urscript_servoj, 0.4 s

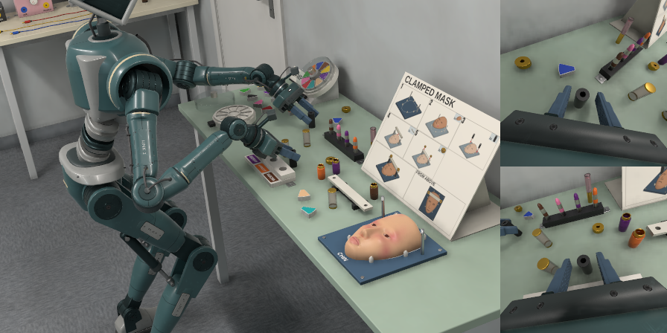R joints -27 37 28 133 -144 61 14, 404 -409 44, 79 -6 -60, -8 -100 0, 46. L joints 59 -10 -62 58 -136 45 2, 584 -218 39, 45 -65 -62, -82 -57 -1, 46. Torso joints 316. Base. Camera -453 -2090 1024, 35 81 -47, 89 -44 -11
servoj([-0.4650, 0.6522, 0.4864, 2.3217, -2.5133, 1.0625, 0.2452]) # right
rq_move(147) # right
servoj([1.0247, -0.1722, -1.0871, 1.0062, -2.3669, 0.7922, 0.0316]) # left
rq_move(149) # left
set_torso([0.316])
set_base([0.000, 0.000, 0.0000])

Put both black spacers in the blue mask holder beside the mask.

rq_move(240) # right
servoj([1.0268, -0.1743, -1.0862, 1.0006, -2.3643, 0.7905, 0.0282]) # left
rq_move(241) # left
